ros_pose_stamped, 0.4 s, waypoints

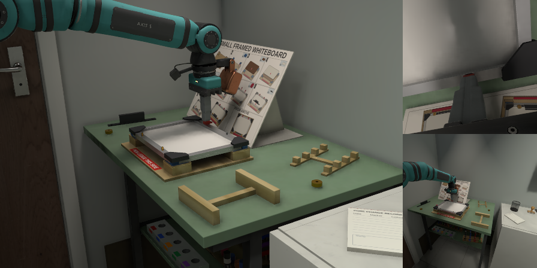R 789 -16 870, 0 0 -100, 9 100 0, 0. Base. Camera 58 -1116 1258, 52 80 -32, 83 -56 -5
pose: {position: {x: 0.7891, y: -0.0162, z: 0.8701}, orientation: {x: 0.046, y: 0.999, z: 0.002, w: 0.001}}
gripper: {position: 0.0000}
base: {forward: 0.0000, left: 0.0000, turn_left: 0.000}

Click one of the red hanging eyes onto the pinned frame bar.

pose: {position: {x: 0.7885, y: -0.0162, z: 0.8539}, orientation: {x: 0.046, y: 0.999, z: 0.002, w: 0.000}}
base: {forward: -0.0001, left: 0.0001, turn_left: 0.000}
